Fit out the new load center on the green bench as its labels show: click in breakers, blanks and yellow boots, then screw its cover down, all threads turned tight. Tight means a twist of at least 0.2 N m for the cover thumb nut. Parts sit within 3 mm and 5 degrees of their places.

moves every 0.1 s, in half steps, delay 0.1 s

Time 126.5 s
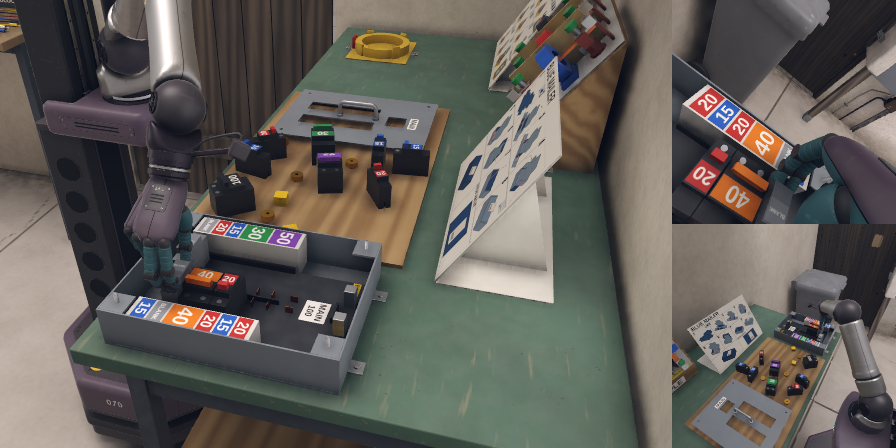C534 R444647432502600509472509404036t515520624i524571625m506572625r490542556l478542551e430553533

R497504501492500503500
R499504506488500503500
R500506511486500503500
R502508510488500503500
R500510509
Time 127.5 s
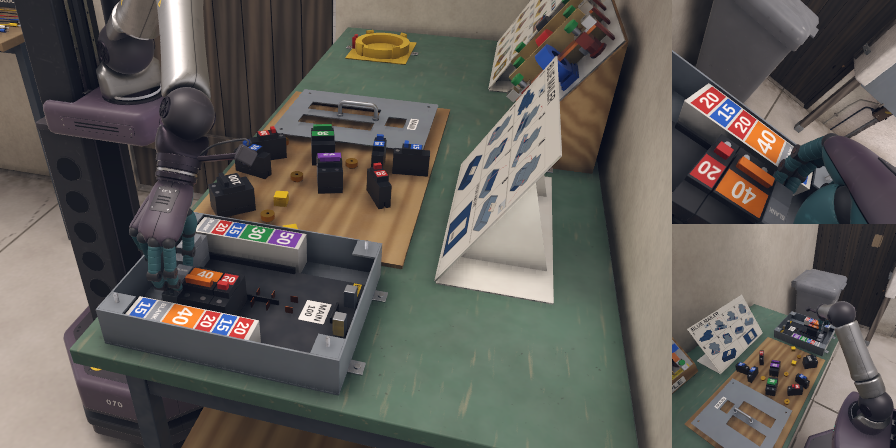C534 R445649433500600500472499404036t515519624i524570625m506571625r490542556l478542551e435553536

R498530504
R498534504
R498540504
R498544504
R498550504
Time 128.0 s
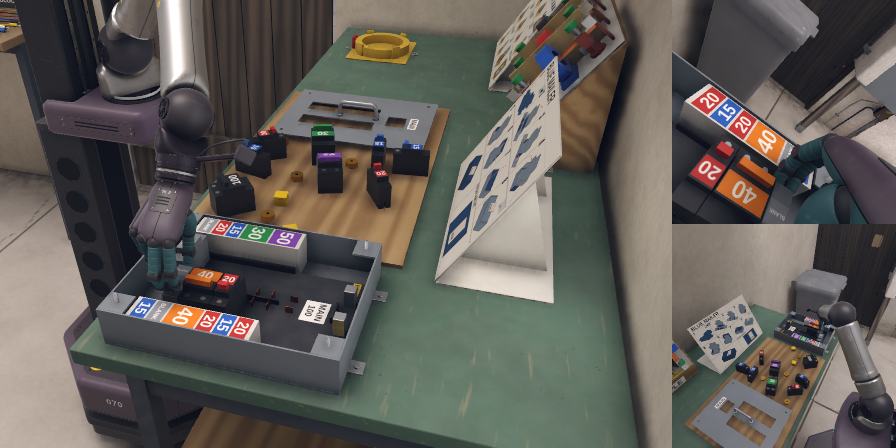C534 R445649433501600499472499404036t515519624i524570625m506570625r490542556l478542551e435554536

R498554504
R500502496500500500500
hold
hold
hold
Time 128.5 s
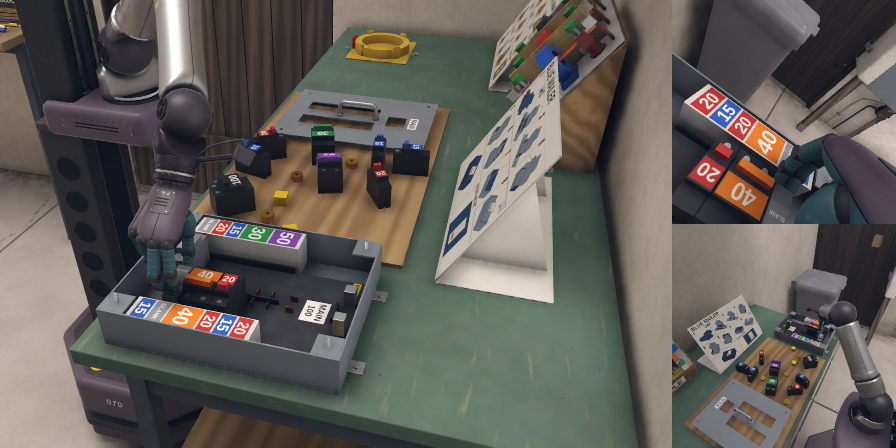C534 R445649433501600500472500404036t514518624i524569625m506569625r490542556l478542551e434554535

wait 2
R501494498
R501486498
hold
R501486498
hold
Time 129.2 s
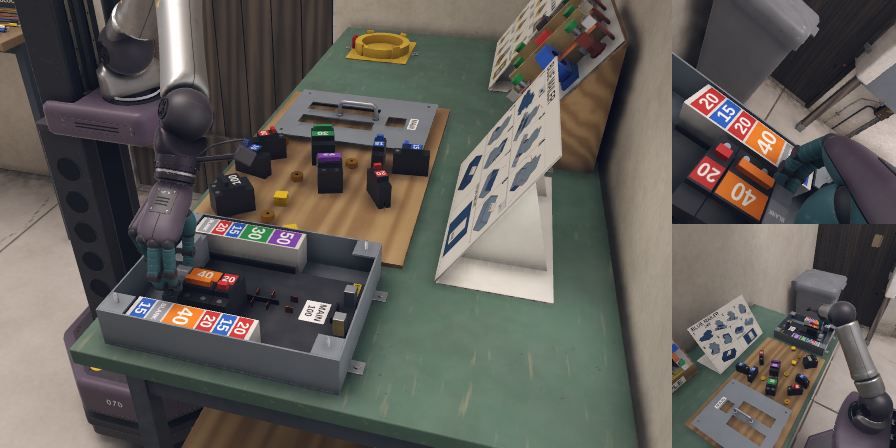C534 R445649433501600500472500404036t514518624i524569625m506569625r490542556l478542551e435553536

hold
R499498502500500500500
hold
hold
hold
R499498502
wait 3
Rt502522495i499491498m500491497
R500492500t501506499i500497499m500497499
R501486498498500499500t500499500i500501500m500501500
Rt500497500i500503500m500503500
Rt500496500i500506500m500507500r500500501
Rt501491500i500512500m500513500r500498503l500500503
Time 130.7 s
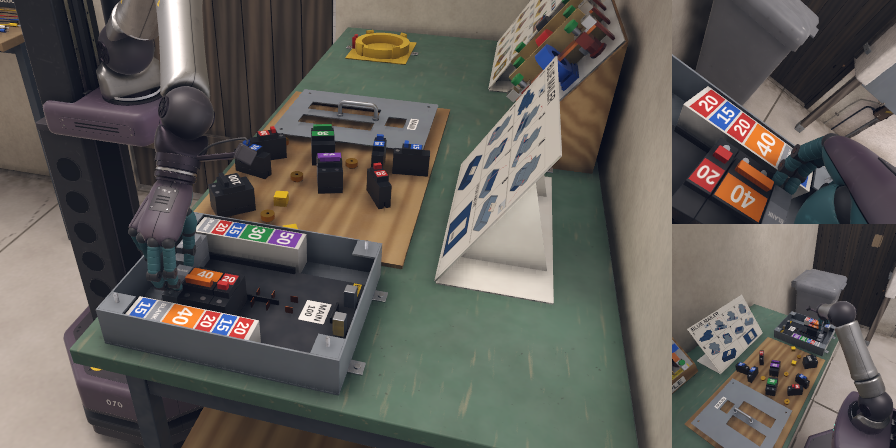C534 R445648432501600499472500404041t514515624i524571625m506571625r490542556l478542551e435553536

Rt501494500m500510500r500498506l500499504
Rt500498500r500499504l501498506
Rt500501500r500500503
Rr500500502l500500502
Rt500501500r500500502l500500502
